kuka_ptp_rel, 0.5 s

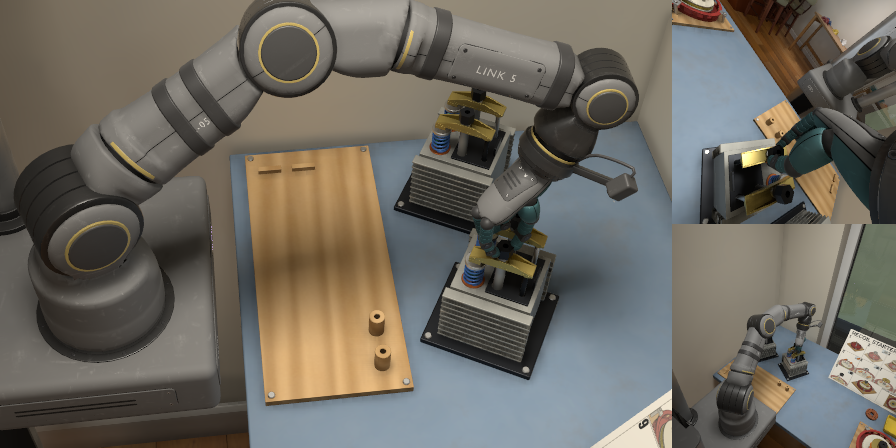R joints -22 53 -36 61 18 102 159, 502 2 167, 12 2 -99, -97 -20 -12, 6, tips 13 26 104, 13 50 105, 6 38 53. Torso joints 579. Base. Camera 230 -694 1071, 8 64 -77, 99 -12 0

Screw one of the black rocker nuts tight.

PTP_REL {A1 -3.51, A2 -3.01, A3 0.57, A4 5.03, A5 -7.73, A6 -5.68, A7 -13.40}
GRIP(11.1)
SET_thumb({thumb_x 0.1, thumb_y -13.7, thumb_z 3.3})
SET_index({index_x -1.6, index_y 14.7, index_z 3.7})
